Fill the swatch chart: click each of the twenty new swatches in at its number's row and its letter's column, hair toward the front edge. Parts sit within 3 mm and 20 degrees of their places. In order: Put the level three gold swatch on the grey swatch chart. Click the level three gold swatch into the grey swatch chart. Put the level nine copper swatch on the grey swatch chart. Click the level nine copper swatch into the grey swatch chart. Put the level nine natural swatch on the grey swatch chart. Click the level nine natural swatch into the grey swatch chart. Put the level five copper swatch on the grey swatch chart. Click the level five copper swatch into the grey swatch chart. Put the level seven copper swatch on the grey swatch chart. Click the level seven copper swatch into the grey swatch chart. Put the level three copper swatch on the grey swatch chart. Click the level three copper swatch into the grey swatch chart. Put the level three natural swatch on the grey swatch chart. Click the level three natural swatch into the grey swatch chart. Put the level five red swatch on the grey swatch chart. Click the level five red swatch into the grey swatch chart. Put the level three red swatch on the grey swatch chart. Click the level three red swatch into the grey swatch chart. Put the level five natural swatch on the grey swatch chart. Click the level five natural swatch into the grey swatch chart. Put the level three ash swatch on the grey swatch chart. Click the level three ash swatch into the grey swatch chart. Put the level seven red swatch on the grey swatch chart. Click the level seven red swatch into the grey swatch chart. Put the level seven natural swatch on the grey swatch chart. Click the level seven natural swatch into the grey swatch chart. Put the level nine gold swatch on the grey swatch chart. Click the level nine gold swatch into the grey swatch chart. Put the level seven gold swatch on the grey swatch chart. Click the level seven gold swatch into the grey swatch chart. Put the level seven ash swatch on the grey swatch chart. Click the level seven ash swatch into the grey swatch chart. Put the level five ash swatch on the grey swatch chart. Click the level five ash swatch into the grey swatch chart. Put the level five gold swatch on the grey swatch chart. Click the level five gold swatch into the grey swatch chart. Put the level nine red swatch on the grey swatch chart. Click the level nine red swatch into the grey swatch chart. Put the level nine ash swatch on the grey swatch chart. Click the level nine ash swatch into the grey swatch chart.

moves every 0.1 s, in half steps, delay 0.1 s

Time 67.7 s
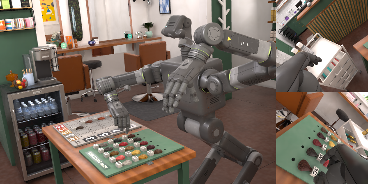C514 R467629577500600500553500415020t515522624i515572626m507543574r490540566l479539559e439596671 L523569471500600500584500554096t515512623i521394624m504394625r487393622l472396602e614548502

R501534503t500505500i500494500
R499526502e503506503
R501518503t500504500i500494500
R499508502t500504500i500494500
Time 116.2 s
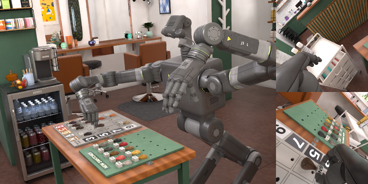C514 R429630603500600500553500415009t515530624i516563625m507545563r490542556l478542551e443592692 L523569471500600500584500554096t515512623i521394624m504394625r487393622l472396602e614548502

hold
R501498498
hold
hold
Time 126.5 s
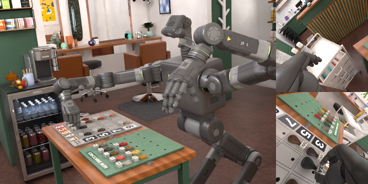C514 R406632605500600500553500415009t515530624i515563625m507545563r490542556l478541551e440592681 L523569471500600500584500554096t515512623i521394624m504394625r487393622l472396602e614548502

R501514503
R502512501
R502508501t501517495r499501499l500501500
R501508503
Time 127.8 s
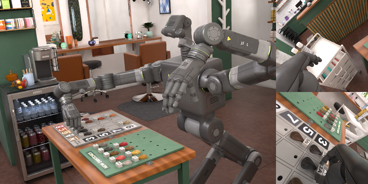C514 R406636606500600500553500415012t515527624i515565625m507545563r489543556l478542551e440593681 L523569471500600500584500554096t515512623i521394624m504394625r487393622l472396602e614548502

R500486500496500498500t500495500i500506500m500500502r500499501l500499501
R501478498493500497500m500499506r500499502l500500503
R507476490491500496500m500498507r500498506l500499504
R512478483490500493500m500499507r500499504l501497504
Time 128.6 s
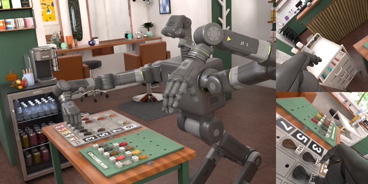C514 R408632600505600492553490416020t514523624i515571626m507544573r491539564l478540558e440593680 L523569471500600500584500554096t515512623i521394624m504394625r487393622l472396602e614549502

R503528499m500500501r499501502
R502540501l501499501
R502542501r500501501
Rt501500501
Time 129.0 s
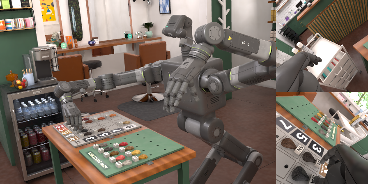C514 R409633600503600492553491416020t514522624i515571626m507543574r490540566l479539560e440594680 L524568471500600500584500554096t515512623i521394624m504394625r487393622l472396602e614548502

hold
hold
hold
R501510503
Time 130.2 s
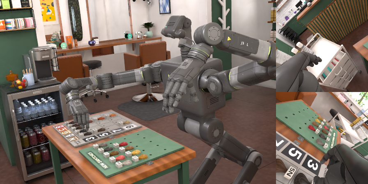C514 R425627586503600494553494416020t515522625i515571625m507543574r490540566l479539560e439592676 L523568471500600500584500554096t515512623i521394624m504394625r487393622l472396602e614548502

R607498410505500502500
R607498410505500504500
R603498413503500503500
R592500423503500503500e499492429
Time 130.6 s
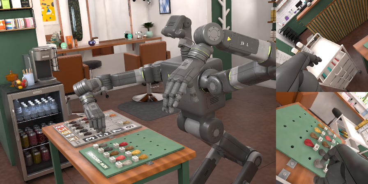C514 R446627567501600498553498416020t515522625i515571625m507543574r490540566l479539560e438591663 L523569471500600500584500554096t515512623i521394624m504394625r487393622l472396602e614548502

R579502437e502490437
R558506454502500501500
R538510469
R519510487
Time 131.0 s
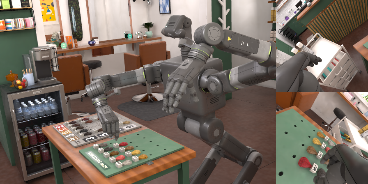C514 R458629556500600500554500416020t515522625i515571625m507543574r490540566l479539560e438590652 L523569471500600500584500554096t515512623i521394624m504394625r487393622l472396602e614548502

hold
hold
R499498502
hold
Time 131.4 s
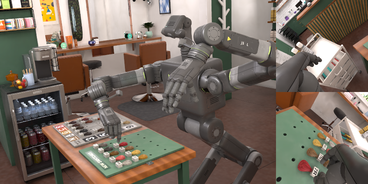C514 R459629556500600500553500415020t515522625i515571625m507543574r490540566l479539560e439591651 L523569471500600500584500554096t515512623i521394624m504394625r487393622l472396602e614548502

R499506502
R499522502
R498532504t500506500i500495500
R500530504
R501520503t500506500i500495500
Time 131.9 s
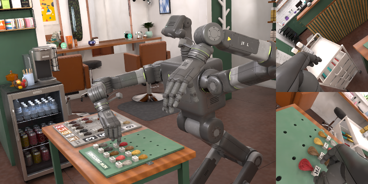C514 R459634556500600500554500416017t515524625i515569626m507543574r490540566l479539560e439593652 L523569471500600500584500554096t515512623i521394624m504394625r487393622l472396602e614548502

R501512503t500506500i500494500
R501506503t500505500i500495500
Rt500501500i500499500
Rt500507498i501493498m500500499l500500499
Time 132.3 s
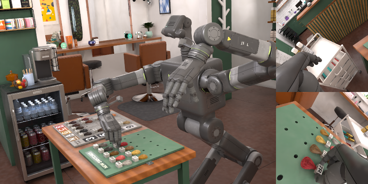C514 R459636556500600500553500415010t515529625i515565626m507543574r490540566l479539560e439594652 L523569471500600500584500554096t515512623i521394624m504394625r487393622l472396602e614548502

R499498502t501513496i502487496m500500497r500500497l500500497
R499492502t502518494i503482494
R499486502t501517494m500500497r500500497l501500497
R501478503t501517494i503482494m500500497r500500497l501501497
R501468503m500500497
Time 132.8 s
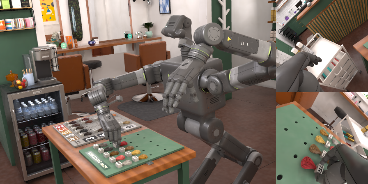C514 R459635556500600500553500415008t515531624i516564626m507544571r490540563l479539557e439594652 L523569471500600500584500554096t515512623i521394624m504394625r487393622l472396602e614548502

R494460517m500500497r500500497l500500498
R482456545m500500497r500500497l500500498
R467464582e492480575
R455478614t502517495m500500497r499501498l500501498e496486606
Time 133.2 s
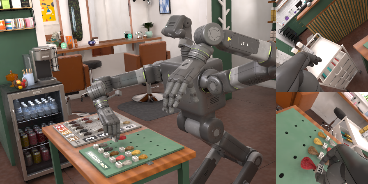C514 R457628561500600500553500415008t515531624i516564626m507544567r491540559l479540554e438590659 L523569471500600500584500554096t515512623i521394624m504394625r487393622l472396602e614548502

R446492634e506494623
R444498639m500500497r499501499
R444498639
R444500639502500501500m500501498r500501499l500501499
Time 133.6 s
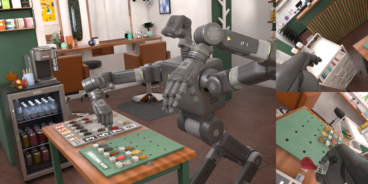C514 R446626587500600499553499415008t515531624i516564626m507544564r490541558l479541552e441590685 L523568471500600500584500554096t515512623i521394624m504394625r487393622l472396602e614548502

R444500637
R443498636e544486601
R442498638r500501499e545482589
R442498638e549482581
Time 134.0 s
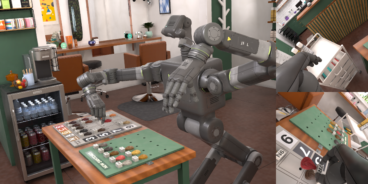C514 R434626614499600500553500415008t515531624i516564626m507545563r490541557l478541551e449588706 L523569471500600500584500554096t515512623i521394624m504394625r487393622l472396602e614549502

R444500637e547484570
R443500636
R447500627
R453504613
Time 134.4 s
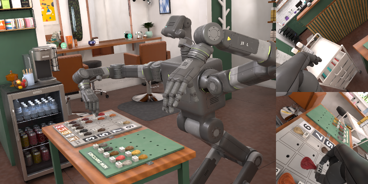C514 R422626642499600499553500415008t515531624i516564626m507545563r490542556l478542551e458585718 L523568471500600500584500554096t515512623i521394624m504394625r487393622l472396602e614549502

R465512587
R476520557
R486520531
R494512513t503517495r500501500
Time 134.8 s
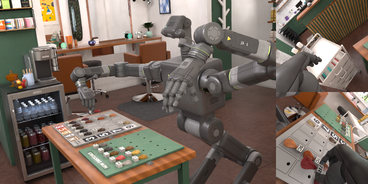C514 R416629658500600500553500415008t515531624i516564626m507545563r490542556l478542551e461584721 L523568471500600500584500554096t515512623i521394624m504394625r487393622l472396602e614549502

hold
hold
hold
hold
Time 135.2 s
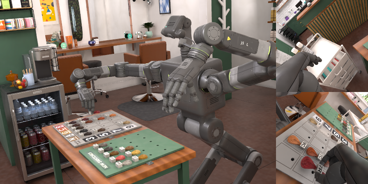C514 R416630659500600500553500415008t516531624i516564626m507545563r490543556l478542551e461584721 L523568471500600500584500554096t515512623i521394624m504394625r487393622l472396602e614549502

hold
R499498497
hold
R501498498
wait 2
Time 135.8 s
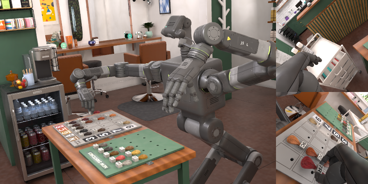C514 R415630659500600500553500415008t516531624i516564626m507545563r490543556l478542551e461585721 L523568471500600500584500554096t515512623i521394624m504394625r487393622l472396602e614549502

R500500500
R499504502
R499512506
R501516507
R500516504
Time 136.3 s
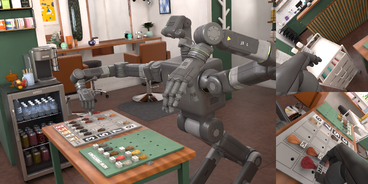C514 R415632659500600500553500415008t516531624i516564626m507545563r490543556l478542551e462585721 L523568471500600500584500554096t515512623i521394624m504394625r487393622l472396602e614549502

R499514502
R500512500
R500510500
R500510500
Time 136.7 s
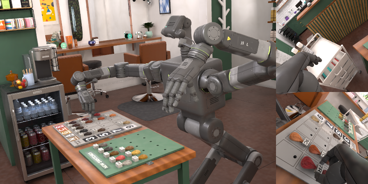C514 R415635660500600500553500415008t516531624i516564626m507545563r490543556l478542551e462585721 L523568471500600500584500554096t515512623i521394624m504394625r487393622l472396602e614549502

R500506500
hold
hold
R500500500t502513497i501486496
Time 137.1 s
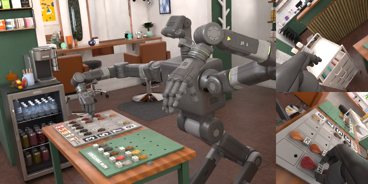C514 R415636660500600500553500415008t516531624i516564626m507545563r490543556l478542551e462585721 L523568471500600500584500554096t515512623i521394624m504394625r487393622l472396602e614549502

Rt500504499i500495499
Rt500499500i500501500
Rt500499500
R500498500t500499500i501502500
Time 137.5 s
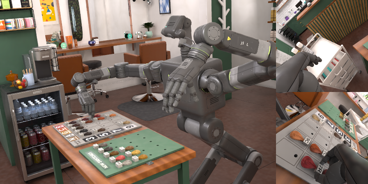C514 R415636660500600500553500415011t516529625i516566626m507545563r490543556l478542551e462585721 L523568471500600500584500554096t515512623i521394624m504394625r487393622l472396602e614549502

R502496501t500498500i501502500
R503486499496500498500t499494500i500506500m500500502r500499501l500499501
R504478495494500495500t499494500m500499506r500498504l500499504
R506474487490500493500i499503500m500498507r500499503l500499503
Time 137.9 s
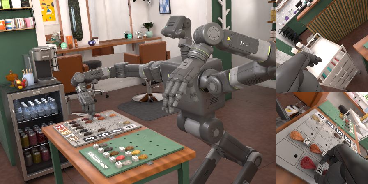C514 R415635660500600499553499415017t516525625i516570626m507545563r490542557l478541552e462585722 L523568471500600500584500554096t515512623i521394624m504394625r487393622l472396602e614549502

R510478478490500493500m500499507r500499507l501499506
R512486474492500494500m499500506
R511498476494500495500l501499504
R507510484r500500502
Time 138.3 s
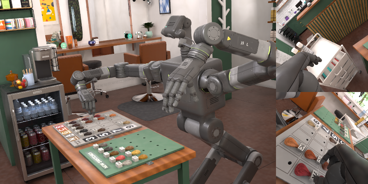C514 R417631655505600493553491416020t516523625i516571626m506543572r490541564l479540558e461586721 L523568471500600500584500554096t515512623i521394624m504394625r487393622l472396602e614549502

R504520491m500500501r500500502
R503526497m500500501l500500501
R503536499t499500500
R502538501
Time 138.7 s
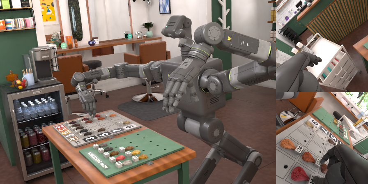C514 R418632654505600492553490416020t515522624i516571626m506543574r490541566l479539559e461586721 L523568471500600500584500554096t515512623i521394624m504394625r487393622l472396602e614549502

R500536500
hold
hold
hold
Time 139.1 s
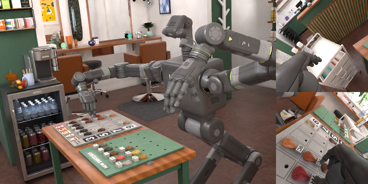C514 R418633654503600493553492415020t515522624i516571626m506543574r490541566l479539560e461586721 L524569471500600500584500554096t515512623i521394624m504394625r487393622l472396602e614549502

R500508500
R501484498t499500501
R504470491t500500501
R510466483
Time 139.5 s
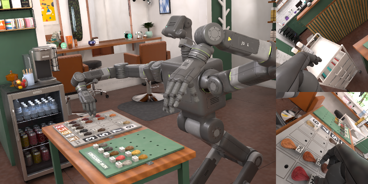C514 R418631653505600493553491416020t515522624i516571626m506543574r490541566l479539560e461586720 L523569471500600500584500554096t515512623i521394624m504394625r487393622l472396602e614549502

R522476457e493492492
R532484429499500502500
R543492401501500503500
R549498386504500502500
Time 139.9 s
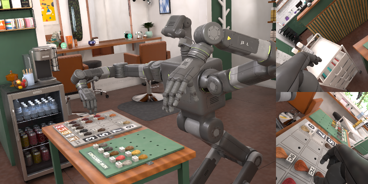C514 R423627643505600492553491416020t515522625i516571626m506543574r490541566l479539560e458586718 L523568471500600500584500554096t515512623i521394624m504394625r487393622l472396602e614548502

R553498377
R553498377502500501500e457510441
R555498378501500503500
R555498378503500503500
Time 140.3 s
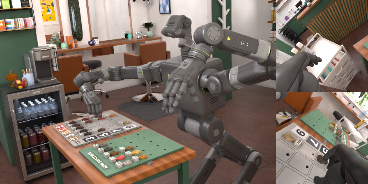C514 R433627619504600494553493416020t515522625i516571626m506543574r490541566l479539560e449588706 L523569471500600500584500554096t515512623i521394624m504394625r487393622l472396602e614549502

R554498380
R553500377501500503500e459508402
R553498377501500503500e463500398
R554498380e469498389
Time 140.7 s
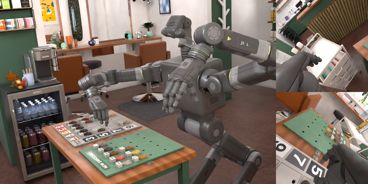C514 R444627594502600497553496416020t515522625i516571626m506543574r490541566l479539560e441590686 L523568471500600500584500554096t515512623i521394624m504394625r487393622l472396602e614548502

R555498378502500501500e476498384
R553498379501502503500e484496381
R554498380501502503500e493494376
R554498382501500503500e502494378
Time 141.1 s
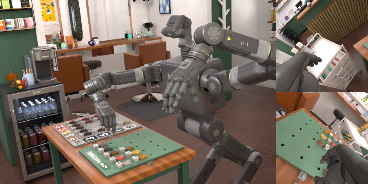C514 R455627569501600498553498415020t515522625i516571626m506543574r490541566l479539560e437589662 L523569471500600500584500554096t515512623i521394624m504394625r487393622l472396602e614549502

R548500394e511494384
R540502411501500503500e515496404
R529508436e514500430
R519512458e512502455
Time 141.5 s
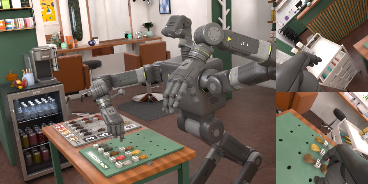C514 R464628548500600500553500415020t515522625i516571626m506543574r490541566l479539560e440588642 L523569471500600500584500554096t515512623i521394624m504394625r487393622l472396602e614548502

R511508481
R504502495
hold
hold
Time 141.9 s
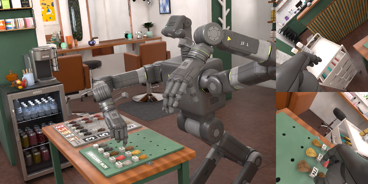C514 R466629544500600500553500415020t515522625i516571626m506543574r490541566l479539560e441588640 L523569471500600500584500554096t515512623i521394624m504394625r487393622l472396602e614548502

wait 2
R500498504
R499498506
R499498506
hold
